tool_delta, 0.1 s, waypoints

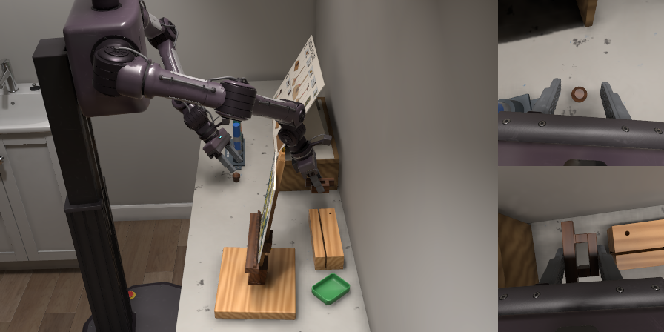R 181 1059 1495, 42 91 -2, -5 0 -100, 42. L -89 1091 1675, 60 77 -22, -34 0 -94, 56. Base. Camera 1161, -2 55 84, 100 4 0

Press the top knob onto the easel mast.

R500500500500499499490 L496500505 B500499500
